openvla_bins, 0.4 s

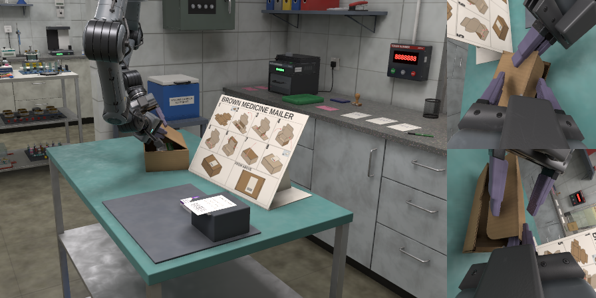R -221 -57 1618, 35 15 93, 54 -84 -7, 8. L -250 -76 1655, 47 86 -17, -87 43 -24, 68. Base. Camera 560, 1 -96 -29

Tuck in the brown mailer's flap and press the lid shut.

127 130 128 130 129 124 0 128 130 129 128 128 128 184 128 128 128
